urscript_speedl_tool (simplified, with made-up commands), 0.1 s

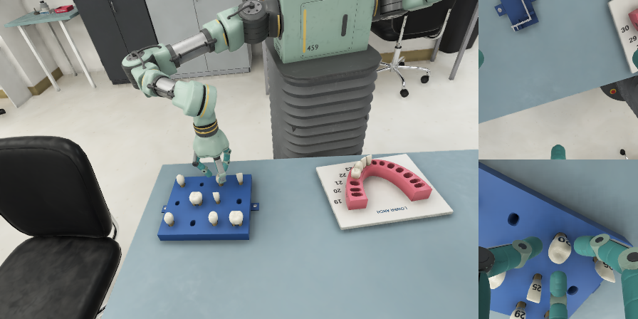R -134 556 590, 0 100 0, 99 0 -12, 36, tips 0 -26 146, 23 13 147, -23 13 146. L 594 338 468, 0 100 0, -100 0 -9, 142, tips 0 82 147, 71 -41 147, -71 -41 147. Base. Camera 628, -9 65 75, 99 13 0

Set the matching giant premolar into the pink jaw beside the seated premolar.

right: speedl(in_tool([0.003, 0.000, 0.011, 0.00, 0.00, 0.00]), a=5)
right: rq_move(190)
right: set_thumb([0.000, 0.000, 0.000])
right: set_index([0.000, 0.000, 0.000])
right: set_middle([0.000, 0.000, 0.000])
left: speedl(in_tool([0.000, 0.000, 0.000, 0.00, 0.00, 0.00]), a=5)
left: rq_move(0)
left: set_thumb([0.000, 0.000, 0.000])
left: set_index([0.000, 0.000, 0.000])
left: set_middle([0.000, 0.000, 0.000])
set_base([0.000, 0.000, 0.00])
